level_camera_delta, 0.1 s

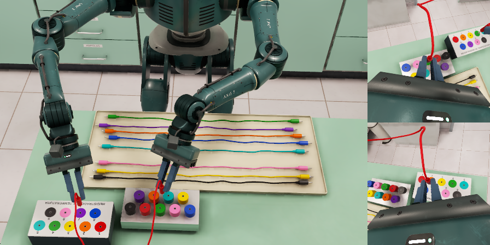R -266 963 636, 20 75 -63, -95 -1 -31, 12. L -52 965 669, -32 76 -57, -86 2 51, 12. Base. Camera 1114, 0 74 68, 100 0 0

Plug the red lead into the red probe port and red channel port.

R536521495499508498488 L469519506499494502488 B500500500
